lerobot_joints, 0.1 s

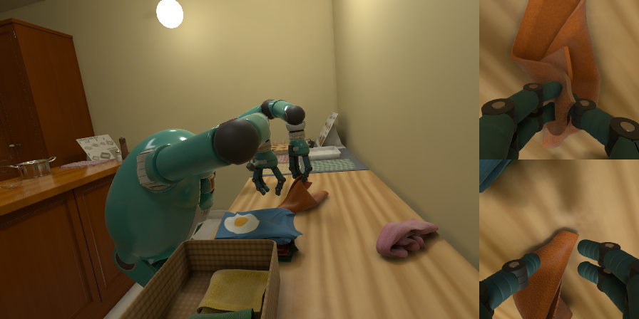R joints 126 60 -71 127 101 -83 -55, 393 -44 878, 7 15 -99, -88 48 1, 34, tips 0 -26 146, 12 25 147, -12 25 147. L joints 139 59 -92 104 -71 80 27, 496 76 880, 3 -3 -100, 70 -71 4, 0, tips 0 9 146, 12 -5 148, -12 -5 148. Torso joints 321. Base. Camera 512 -887 1156, -24 95 -18, 97 22 -12
{"right_j1.pos": 125.6, "right_j2.pos": 60.1, "right_j3.pos": -70.5, "right_j4.pos": 127.1, "right_j5.pos": 101.2, "right_j6.pos": -83.1, "right_j7.pos": -54.9, "right_grip.pos": 27, "right_thumb_x.pos": 0.0, "right_thumb_y.pos": -26.4, "right_thumb_z.pos": 145.5, "right_index_x.pos": 11.5, "right_index_y.pos": 25.2, "right_index_z.pos": 147.0, "right_middle_x.pos": -11.5, "right_middle_y.pos": 25.1, "right_middle_z.pos": 146.8, "left_j1.pos": 138.6, "left_j2.pos": 58.8, "left_j3.pos": -92.0, "left_j4.pos": 104.5, "left_j5.pos": -70.8, "left_j6.pos": 79.9, "left_j7.pos": 26.9, "left_grip.pos": 0, "left_thumb_x.pos": 0.0, "left_thumb_y.pos": 9.5, "left_thumb_z.pos": 146.2, "left_index_x.pos": 11.5, "left_index_y.pos": -5.1, "left_index_z.pos": 147.6, "left_middle_x.pos": -11.5, "left_middle_y.pos": -5.3, "left_middle_z.pos": 148.1, "t1.pos": 321.1, "forward.pos": 0.0, "left.pos": 0.0, "turn_left.pos": 0.0}

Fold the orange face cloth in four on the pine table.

{"right_j1.pos": 125.3, "right_j2.pos": 60.7, "right_j3.pos": -70.4, "right_j4.pos": 123.6, "right_j5.pos": 102.7, "right_j6.pos": -82.4, "right_j7.pos": -65.3, "right_grip.pos": 27, "right_thumb_x.pos": 0.0, "right_thumb_y.pos": -26.3, "right_thumb_z.pos": 145.6, "right_index_x.pos": 11.5, "right_index_y.pos": 25.3, "right_index_z.pos": 147.0, "right_middle_x.pos": -11.5, "right_middle_y.pos": 25.0, "right_middle_z.pos": 146.9, "left_j1.pos": 137.9, "left_j2.pos": 61.6, "left_j3.pos": -91.7, "left_j4.pos": 108.2, "left_j5.pos": -72.8, "left_j6.pos": 76.8, "left_j7.pos": 28.2, "left_grip.pos": 0, "left_thumb_x.pos": 0.0, "left_thumb_y.pos": -10.0, "left_thumb_z.pos": 136.4, "left_index_x.pos": 11.5, "left_index_y.pos": 10.0, "left_index_z.pos": 140.2, "left_middle_x.pos": -11.5, "left_middle_y.pos": 10.3, "left_middle_z.pos": 139.7, "t1.pos": 320.7, "forward.pos": 0.0, "left.pos": -0.2, "turn_left.pos": 0.0}
